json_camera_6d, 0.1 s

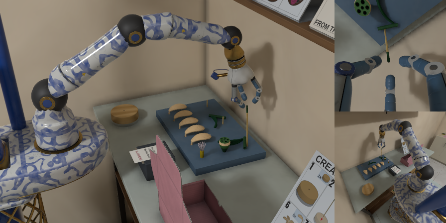R 282 -39 1538, 31 80 52, 70 -56 44, 34, tips 0 -25 147, 22 13 146, -22 13 146. Base. Camera 958, -4 -87 -49
{"arm": {"position": [0.282, -0.039, 1.538], "rotation": [-0.641, -0.228, 0.733, 0.704, -0.556, 0.442], "gripper": 0.034, "thumb": [0.000, -0.025, 0.147], "index": [0.022, 0.013, 0.146], "middle": [-0.022, 0.013, 0.146]}, "base": [0.000, 0.000, 0.000]}

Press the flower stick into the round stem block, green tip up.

{"arm": {"position": [0.282, -0.040, 1.539], "rotation": [-0.640, -0.223, 0.736, 0.702, -0.560, 0.440], "gripper": 0.035, "thumb": [0.000, -0.025, 0.147], "index": [0.022, 0.013, 0.146], "middle": [-0.022, 0.013, 0.146]}, "base": [0.000, 0.000, 0.000]}
